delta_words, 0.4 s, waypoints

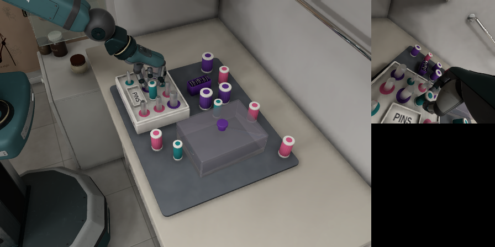R -89 659 723, 0 100 -1, 99 1 15, 15, tips 15 26 124, 15 68 125, 6 45 63. Base. Camera 773, 1 76 65, 100 -1 0

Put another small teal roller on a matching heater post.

R right 2 up 14 tipaway 0 open 1t500499500i500500500m500499509
